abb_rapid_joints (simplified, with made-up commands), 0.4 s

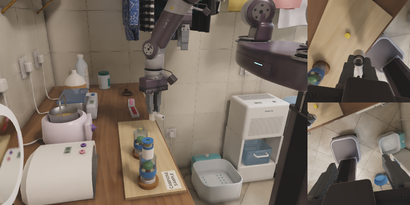R joints 11 2 17 126 0 34 -11, 329 -242 1120, 0 0 -100, 0 -100 0, 94. L joints -33 52 27 68 0 32 -25, 454 -64 910, 1 -1 -100, -85 -53 0, 21. Torso joints 827. Camera 475 720 1236, -3 -93 -36, -100 3 1
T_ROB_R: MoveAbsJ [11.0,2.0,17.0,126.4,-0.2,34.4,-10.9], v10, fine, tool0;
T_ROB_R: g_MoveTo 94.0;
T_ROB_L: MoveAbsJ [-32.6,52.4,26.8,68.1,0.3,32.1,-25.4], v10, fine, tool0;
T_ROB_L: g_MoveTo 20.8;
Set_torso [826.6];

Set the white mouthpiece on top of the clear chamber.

T_ROB_L: MoveAbsJ [-30.4,49.1,27.2,70.6,0.1,32.7,-9.8], v80, fine, tool0;
T_ROB_L: g_MoveTo 10.9;
